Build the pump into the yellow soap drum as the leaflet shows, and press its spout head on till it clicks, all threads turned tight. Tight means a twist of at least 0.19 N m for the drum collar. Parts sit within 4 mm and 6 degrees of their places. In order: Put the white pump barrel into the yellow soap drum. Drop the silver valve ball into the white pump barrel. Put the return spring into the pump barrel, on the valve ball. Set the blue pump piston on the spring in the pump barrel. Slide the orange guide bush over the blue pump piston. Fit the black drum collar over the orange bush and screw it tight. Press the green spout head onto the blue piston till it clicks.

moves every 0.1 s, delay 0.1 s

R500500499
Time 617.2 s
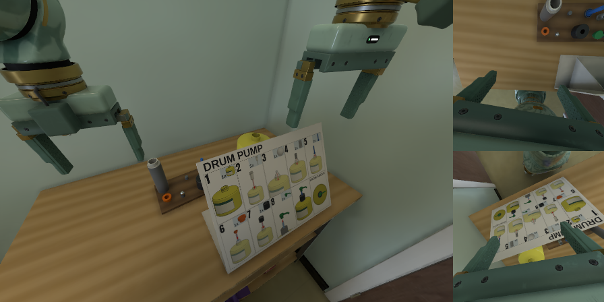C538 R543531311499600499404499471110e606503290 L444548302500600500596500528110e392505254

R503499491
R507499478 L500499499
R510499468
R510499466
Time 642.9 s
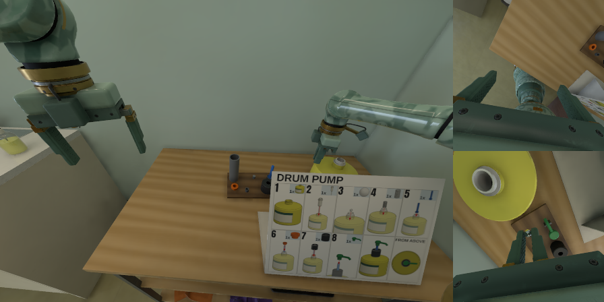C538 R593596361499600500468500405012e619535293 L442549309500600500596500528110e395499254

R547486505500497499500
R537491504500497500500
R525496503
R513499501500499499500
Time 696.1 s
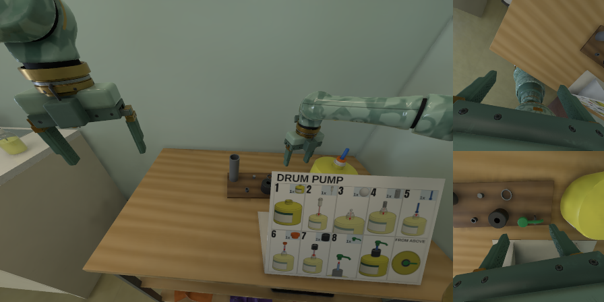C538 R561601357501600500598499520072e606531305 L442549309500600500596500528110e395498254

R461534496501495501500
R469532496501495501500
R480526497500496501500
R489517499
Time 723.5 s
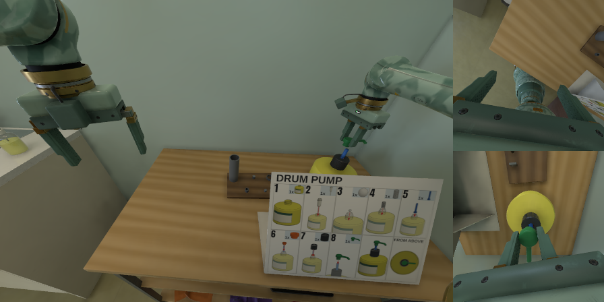C538 R613578362500600500486500599030e620532291 L442549309500600500596500528110e395499254

R512501502500501499500
hold
R500500500500500500500
hold
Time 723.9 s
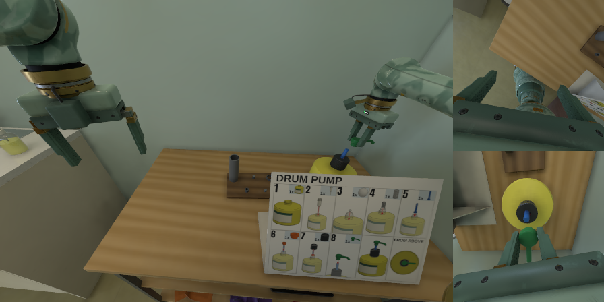C538 R618579363500600500487500599030e620532291 L442549309500600500596500528110e395499254

hold
R492501498
R486503497500501500500
R488504498
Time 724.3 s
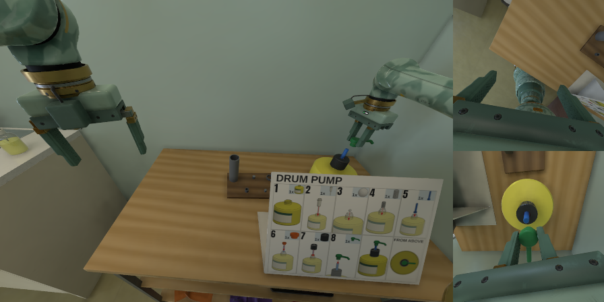C538 R615579363500600500487500599030e620532291 L442549309500600500596500528110e395499254

R494505499
R498508499
R499510499
R500506499
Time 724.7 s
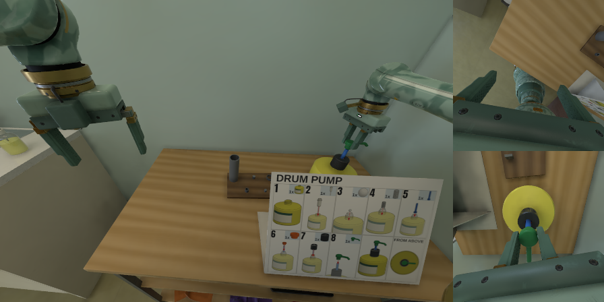C538 R613583362500600500488500599030e620533291 L442549309500600500596500528110e395499254

R500502500
hold
hold
R500505499
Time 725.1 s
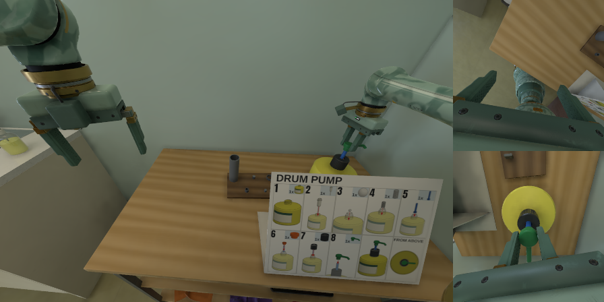C538 R613584363500600500488500599030e620534291 L442549309500600500596500528110e395499254

R500509499
R500511499
R501514500
R501513500
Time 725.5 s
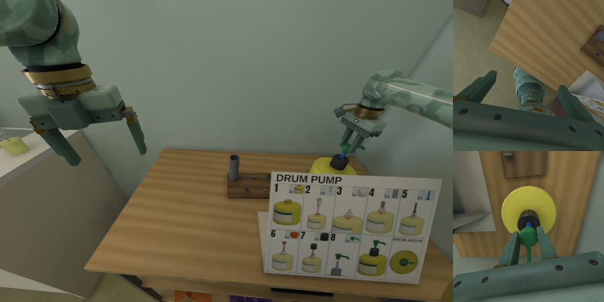C538 R613586363500600501488499599030e621534291 L442549309500600500596500528110e395499255

hold
hold
R501501500
R501494500
